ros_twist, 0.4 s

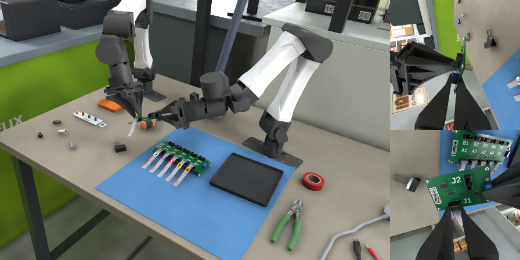R 374 -6 135, 13 44 -89, -43 83 35, 16. L 337 39 136, 65 -71 -27, 5 40 -92, 11. Camera 958 630 622, -69 -50 -52, -63 77 9

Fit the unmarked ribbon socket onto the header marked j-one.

right_twist: {linear: {x: -0.004, y: 0.000, z: -0.002}, angular: {x: -0.02, y: 0.01, z: 0.00}}
right_gripper: {position: 0.006}
left_twist: {linear: {x: -0.003, y: 0.001, z: -0.005}, angular: {x: 0.02, y: 0.03, z: 0.00}}
left_gripper: {position: 0.001}
